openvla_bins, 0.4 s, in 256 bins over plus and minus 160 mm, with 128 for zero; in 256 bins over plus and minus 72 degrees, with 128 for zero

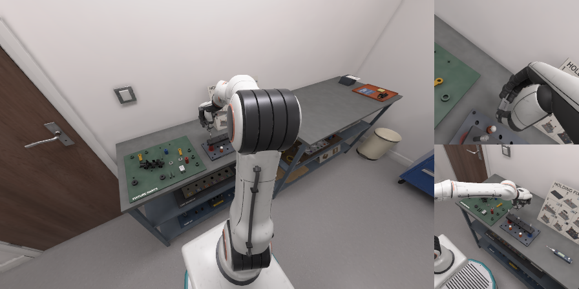R -59 -110 863, -2 71 70, -52 -61 60, 27, tips 22 41 176, 34 90 178, 9 89 178, -14 60 80, -31 60 73. Base. Head -28 45. Camera 658, 0 -71 -70

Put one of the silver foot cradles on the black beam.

175 154 100 128 128 128 24 128 128 128 128 128 128 128 128 128 128 128 128 128 128 128 128 128 128 128 128
